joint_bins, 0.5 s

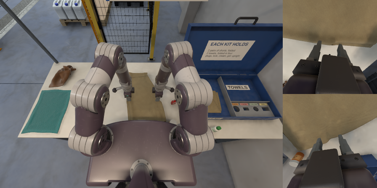R joints -11 48 23 101 0 9 -78, 405 -125 867, -1 0 -100, 100 -3 -1, 56. L joints -15 45 27 98 0 9 -73, 405 95 871, 1 0 -100, -100 -3 -1, 55. Torso joints 806. Base. Head 0 62. Camera 8 0 1663, 47 0 -88, 0 -100 0

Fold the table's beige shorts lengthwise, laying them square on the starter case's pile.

126 149 131 112 122 119 125 152 126 151 129 110 128 123 128 149 128 128 128 128 128 128
